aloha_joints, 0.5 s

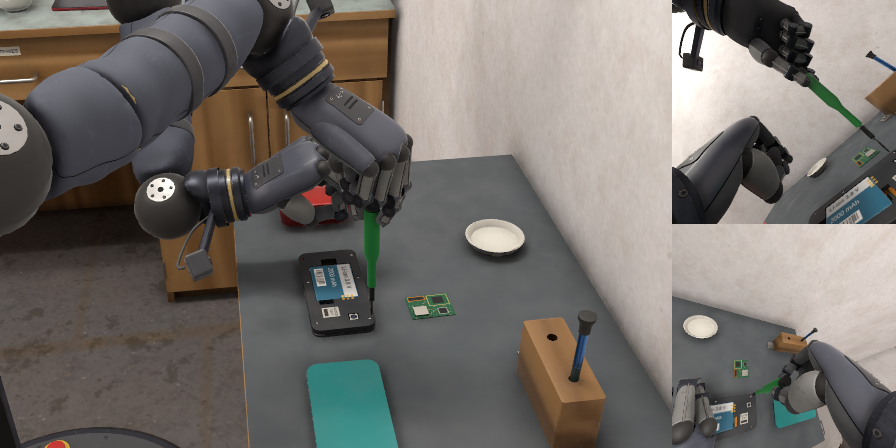R joints 40 38 -70 113 12 -89 87, 492 -152 1025, 3 1 -100, 94 -34 2, 2, tips 17 34 124, 16 58 125, 6 45 63, -10 43 56, -22 42 50. L joints 21 -2 -86 60 -75 -90 107, 485 -37 961, 84 25 -49, -51 3 -86, 0, tips 21 -44 80, 18 -48 125, 6 -43 74, -10 -40 67, -22 -39 60. Torso joints 923. Base. Camera 509 -868 1489, -6 83 -56, 100 7 -1
[0.372, -0.029, -1.508, 1.050, -1.303, -1.565, 1.859, 0.00, 0.021, -0.044, 0.080, 0.018, -0.048, 0.125, 0.006, -0.043, 0.074, -0.010, -0.040, 0.067, -0.022, -0.039, 0.060, 0.701, 0.662, -1.224, 1.978, 0.206, -1.557, 1.525, 0.02, 0.017, 0.034, 0.124, 0.016, 0.058, 0.125, 0.006, 0.045, 0.063, -0.010, 0.043, 0.056, -0.022, 0.042, 0.050, 0.923, 0.000, 0.000, 0.000]

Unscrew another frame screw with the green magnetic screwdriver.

[0.372, -0.029, -1.508, 1.049, -1.303, -1.565, 1.859, 0.00, 0.021, -0.044, 0.080, 0.017, -0.048, 0.124, 0.006, -0.043, 0.075, -0.010, -0.040, 0.067, -0.022, -0.039, 0.060, 0.699, 0.657, -1.225, 1.967, 0.203, -1.550, 1.524, 0.00, 0.020, 0.061, 0.113, 0.021, 0.032, 0.113, 0.006, 0.045, 0.063, -0.011, 0.042, 0.056, -0.022, 0.042, 0.050, 0.923, 0.000, 0.000, 0.000]
